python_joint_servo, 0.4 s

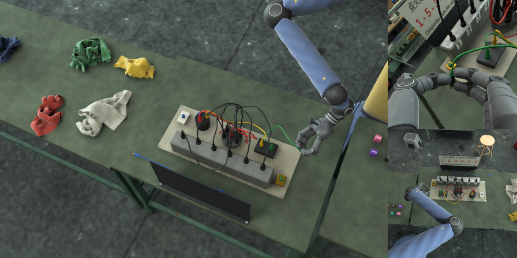R joints 59 50 -84 115 -63 -74 -75, 783 -299 1016, 71 -27 -65, -65 -60 -47, 3, tips 0 -14 159, 15 11 160, -15 13 160. Torso joints 934. Base. Camera 1562 -165 2623, -34 -33 -88, -55 83 -9
arm.servo_j([1.038, 0.866, -1.470, 2.008, -1.094, -1.288, -1.311])
arm.gripper.move(0.003)
arm.move_thumb(0.000, -0.014, 0.159)
arm.move_index(0.015, 0.011, 0.160)
arm.move_middle(-0.015, 0.013, 0.160)
torso.move(0.934)
base.move(0.000, 0.000, 0.000)

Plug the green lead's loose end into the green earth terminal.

arm.servo_j([1.188, 0.716, -1.848, 1.869, -0.911, -1.608, -1.531])
arm.gripper.move(0.000)
arm.move_thumb(0.000, -0.006, 0.154)
arm.move_index(0.015, 0.005, 0.157)
arm.move_middle(-0.015, 0.005, 0.156)
